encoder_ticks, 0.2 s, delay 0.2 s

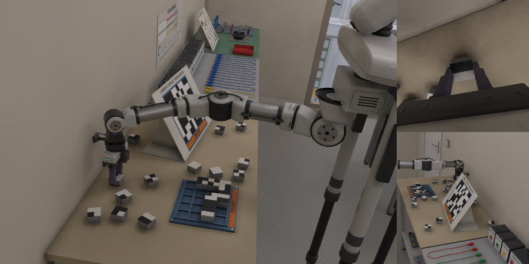R joints 17 90 -103 44 100 -81 32, 930 57 30, 0 0 -100, -10 -99 0, 40. Torso joints 676. Base. Camera 546 1118 818, 9 -88 -47, -99 -14 7
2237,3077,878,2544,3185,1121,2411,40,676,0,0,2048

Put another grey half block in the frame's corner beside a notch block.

2252,3093,887,2571,3186,1110,2424,0,676,0,0,2048
